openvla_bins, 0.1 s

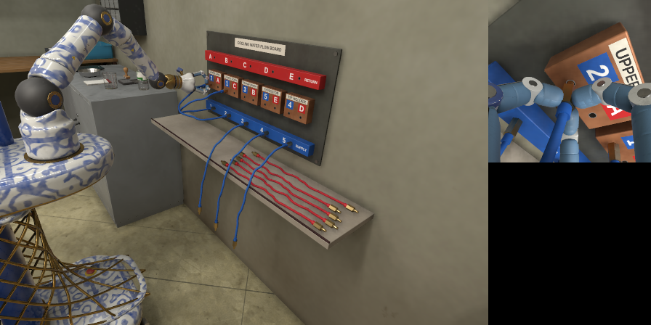R -175 -375 1401, 78 -9 62, 61 -12 -78, 11, tips 0 -15 131, 10 5 131, -12 6 131. Base. Camera 1314, 4 -89 -46

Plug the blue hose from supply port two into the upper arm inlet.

128 128 128 128 128 128 21 128 128 128 128 128 128 128 128 128 128 128 128
